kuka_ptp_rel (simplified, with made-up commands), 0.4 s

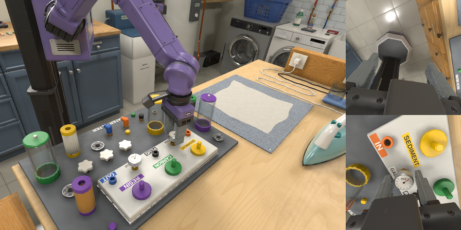R joints 148 33 -37 87 11 -56 -51, 399 -613 79, 0 0 -100, 34 -94 0, 45. L joints 126 5 77 87 95 101 -136, 417 -75 247, 0 0 -100, 0 -100 0, 94. Torso joints 752. Base. Camera 244 -1114 509, 23 79 -56, 97 -22 8

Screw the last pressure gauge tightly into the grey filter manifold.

R: PTP_REL {A1 6.98, A2 8.21, A3 4.61, A4 0.02, A5 -16.42, A6 -2.94, A7 -34.83}
